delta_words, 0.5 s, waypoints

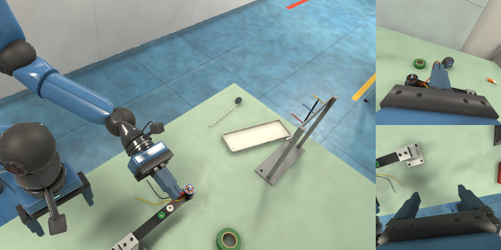R -171 584 242, 5 100 -1, -77 4 -64, 94. L 57 592 307, 66 21 -72, -71 -12 -69, 1. Camera 726, 11 75 66, 99 -14 0

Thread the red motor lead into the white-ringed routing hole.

R right 0 L down 3 near 3 tipnear 3 ccw 1 tipright 1 close 1
